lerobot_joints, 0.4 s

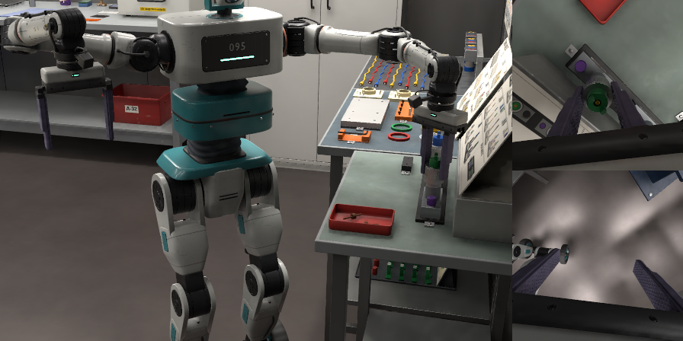R joints 12 105 4 103 108 -102 14, 341 -487 245, 0 0 -100, 0 -100 0, 128. L joints 92 34 -91 53 92 -91 -60, 608 320 110, 0 0 -100, -98 -19 0, 46. Torso joints 390. Base. Camera 1883 -815 771, -83 42 -37, 45 89 -1
{"right_j1.pos": 11.6, "right_j2.pos": 104.5, "right_j3.pos": 4.2, "right_j4.pos": 103.4, "right_j5.pos": 107.9, "right_j6.pos": -101.9, "right_j7.pos": 14.4, "right_grip.pos": 100, "left_j1.pos": 91.9, "left_j2.pos": 34.2, "left_j3.pos": -91.3, "left_j4.pos": 52.9, "left_j5.pos": 91.6, "left_j6.pos": -90.7, "left_j7.pos": -60.1, "left_grip.pos": 36, "t1.pos": 390.4, "forward.pos": 0.0, "left.pos": 0.0, "turn_left.pos": 0.0}

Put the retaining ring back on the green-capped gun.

{"right_j1.pos": 10.8, "right_j2.pos": 105.3, "right_j3.pos": 5.0, "right_j4.pos": 103.0, "right_j5.pos": 108.6, "right_j6.pos": -101.8, "right_j7.pos": 14.2, "right_grip.pos": 100, "left_j1.pos": 92.7, "left_j2.pos": 34.3, "left_j3.pos": -92.7, "left_j4.pos": 53.4, "left_j5.pos": 92.3, "left_j6.pos": -90.1, "left_j7.pos": -108.9, "left_grip.pos": 28, "t1.pos": 387.0, "forward.pos": 0.2, "left.pos": 0.0, "turn_left.pos": 0.0}
